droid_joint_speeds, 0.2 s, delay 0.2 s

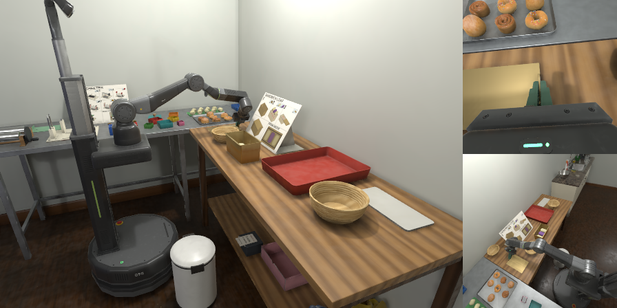R joints -6 81 22 42 76 -93, 815 177 29, 1 65 -76, 100 -2 0, 3. Torso joints 509. Base. Camera 52 -1597 615, 34 85 -39, 93 -38 -1

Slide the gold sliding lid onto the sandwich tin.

[0.00, -0.15, 0.01, -0.02, 0.10, 0.10, 1.00, -0.001, 0.000, 0.000, 0.00]
